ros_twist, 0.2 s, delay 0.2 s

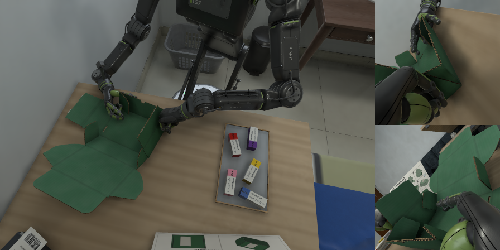R 476 -163 51, -13 99 -10, 97 15 18, 96, tips 16 -8 123, 24 105 124, 6 106 125, -10 40 66, -21 39 60. L 488 44 50, 38 2 -93, -13 99 -2, 0, tips 15 -55 119, 23 -49 124, 5 -39 118, -10 -43 56, -22 -42 51. Base. Camera 778 271 798, -41 -20 -89, -48 88 2

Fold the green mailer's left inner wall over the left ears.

right_twist: {linear: {x: 0.000, y: 0.000, z: 0.000}, angular: {x: 0.00, y: 0.00, z: 0.00}}
right_gripper: {position: 0.096}
right_thumb: {thumb_x: 0.000, thumb_y: 0.000, thumb_z: 0.000}
right_index: {index_x: 0.000, index_y: 0.000, index_z: 0.000}
right_middle: {middle_x: 0.000, middle_y: 0.000, middle_z: 0.000}
right_ring: {ring_x: -0.005, ring_y: 0.002, ring_z: -0.002}
right_little: {little_x: 0.000, little_y: 0.000, little_z: 0.000}
left_twist: {linear: {x: -0.009, y: 0.057, z: 0.032}, angular: {x: 0.00, y: 0.00, z: 0.00}}
left_gripper: {position: 0.000}
left_thumb: {thumb_x: -0.013, thumb_y: 0.057, thumb_z: 0.048}
left_index: {index_x: 0.006, index_y: -0.032, index_z: 0.020}
left_middle: {middle_x: 0.004, middle_y: -0.034, middle_z: 0.023}
left_ring: {ring_x: 0.001, ring_y: 0.006, ring_z: 0.013}
left_little: {little_x: -0.002, little_y: 0.000, little_z: 0.010}
cmd_vel: {linear: {x: 0.000, y: 0.000}, angular: {z: 0.00}}
